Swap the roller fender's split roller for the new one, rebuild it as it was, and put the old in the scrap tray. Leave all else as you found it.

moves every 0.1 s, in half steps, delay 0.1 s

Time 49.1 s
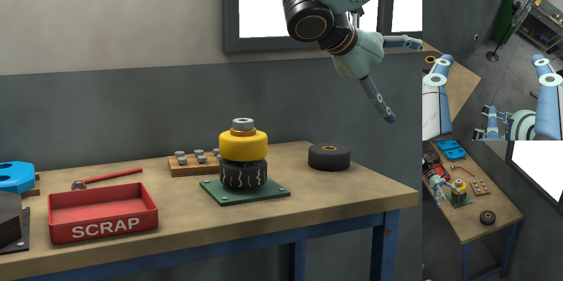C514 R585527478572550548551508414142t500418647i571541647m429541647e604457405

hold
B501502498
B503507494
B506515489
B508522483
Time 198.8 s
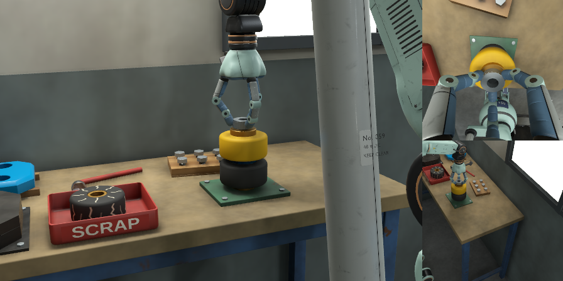C514 R517551500500600500598500479037t500474646i523513646m477513645e560467427

R500498498498578500500
R500498498498538500500
hold
hold
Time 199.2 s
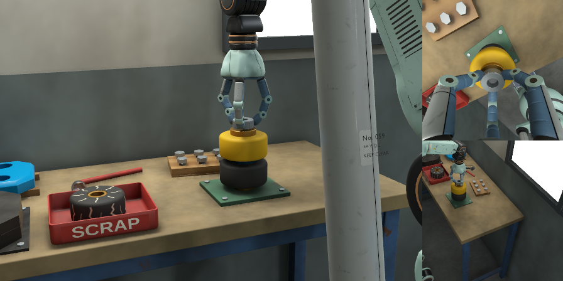C514 R517551500500600500572500431037t500474646i523512646m477513645e560467427

R500498498500500500500t500518492i476488488m521486489
Rt500506498i491496497m508495497
Rt500499500i501500500m499500500
Rt500497500i503501500m498502500
Rt500496500i504502500m496503500
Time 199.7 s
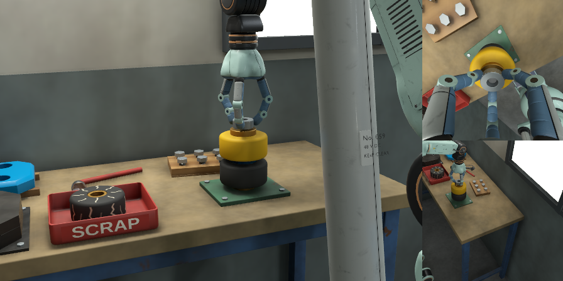C514 R517551500500600500572500430041t500471646i525513646m476514646e560467427

Rt500494500i505504500m494504500
hold
hold
R500500502500492500500
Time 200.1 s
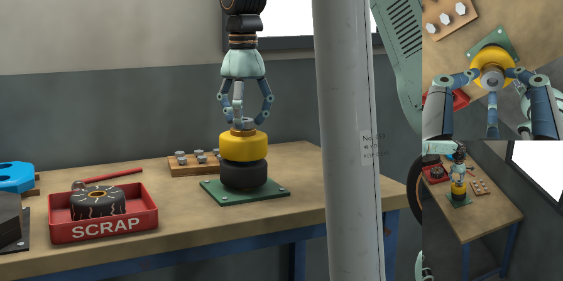C514 R517550500500600500572500430053t500465646i530517646m470517646e560467427

R500500500500456500500
R502500500500418500500
R500500500500402500500
R500500500500398502500m500500501
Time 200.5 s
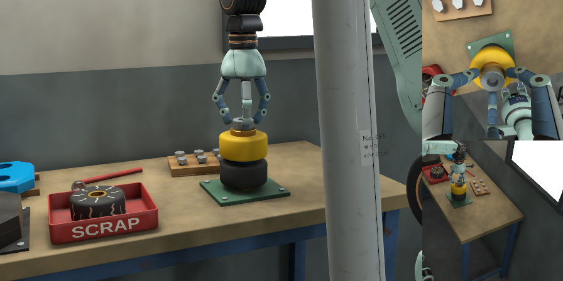C514 R517550500500600500594500466055t500465646i531517646m469518646e560467427

R500500500500398502500
R500500500500394502500
R500500500500398502500
R500500500500398502500
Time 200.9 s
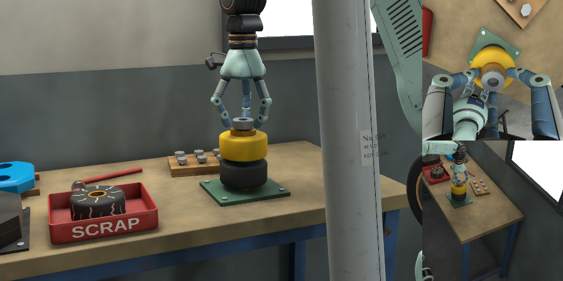C514 R517550500500600500591500541055t500465646i531517646m469518647e560467427

R500500500500398500500
R500500500500398500500
R500500500500396502500
R500500500500398502500
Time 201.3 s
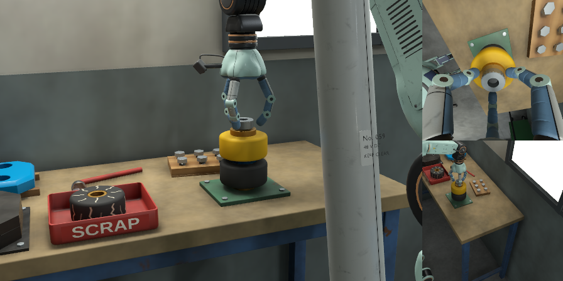C514 R517550500500600500536500593055t500465646i531517646m469518647e560467427

R500500500500398500500
R500500500500398500500
R500500500500398502500
R500500500500398502500
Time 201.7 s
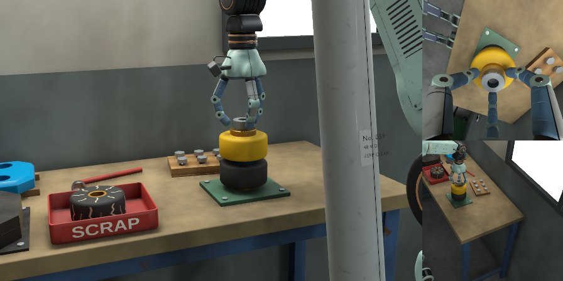C514 R517550500500600500460500592055t500465646i531517646m469518647e560467427

R500500500500398500500
R500500500500398500500
R500500500500398502500
R500500500500396502500
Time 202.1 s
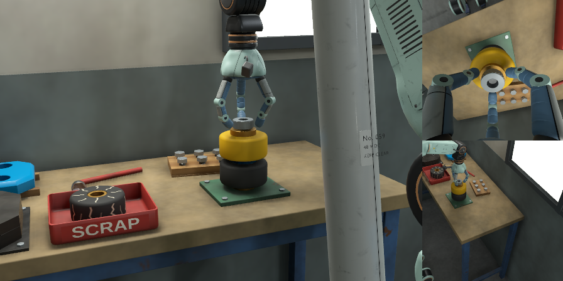C514 R517550500500600500407500538055t500465646i531517646m469518647e560467427

R500500500500396500500
R500500500500396500500
R500500500500396502500
R500500500500396502500t500505501i495498501m506497500
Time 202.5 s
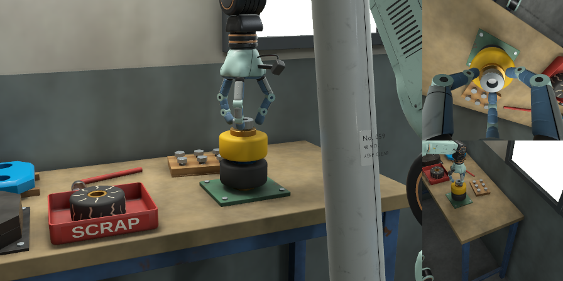C514 R517550500500600500408500462055t500465646i531517646m469518647e560467427

R500500500500396500500t500511501i490495501m510494500
R500500500500404500500t500506500i495498500m504497499
R500500500500442502500t500508497i490494496m511494496
R500500500500478502500t500517492i480488489m523488489
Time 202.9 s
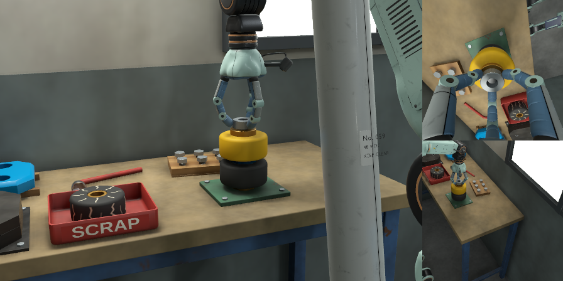C514 R517550500500600500455500411041t500471647i524515647m475514647e559467427

Rt500526487i471482481m533483480
Rt500526487i470482481m533483480
R500498498500504500500
R500498498500526498500t500525488i471481482
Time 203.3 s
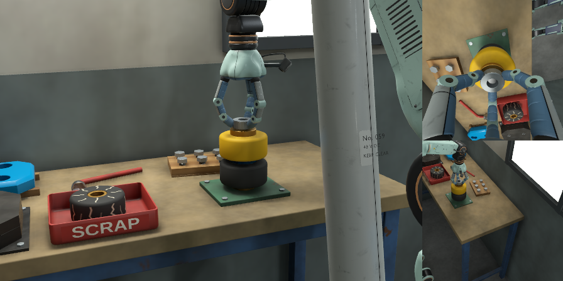C514 R517551500499600500459499409037t500473646i522514645m477513646e560467427

R500498498500554498500m531483481
R502498498500580498500
R502498498500598500500
R502498498500606500500
